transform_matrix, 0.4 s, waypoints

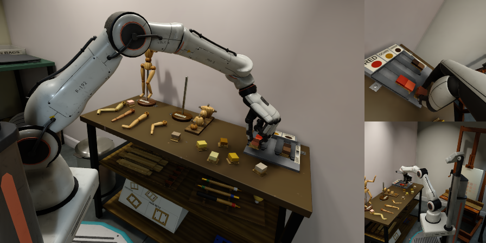R 306 -697 64, 1 1 -100, -50 -86 -2, 10, tips 21 43 177, 22 86 178, 9 63 89, -14 60 80, -31 59 73. Base. Camera -404 -333 450, 90 -7 -43, -3 -99 11
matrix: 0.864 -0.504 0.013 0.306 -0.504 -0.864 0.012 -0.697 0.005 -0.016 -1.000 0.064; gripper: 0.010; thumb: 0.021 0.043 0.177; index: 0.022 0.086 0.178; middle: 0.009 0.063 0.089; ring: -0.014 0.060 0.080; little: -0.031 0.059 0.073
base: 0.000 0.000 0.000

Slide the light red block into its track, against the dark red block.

matrix: 0.863 -0.505 0.009 0.304 -0.505 -0.863 0.004 -0.697 0.006 -0.008 -1.000 0.054; gripper: 0.000; thumb: 0.023 0.066 0.170; index: 0.025 0.064 0.170; middle: 0.009 0.064 0.089; ring: -0.014 0.061 0.079; little: -0.030 0.059 0.073
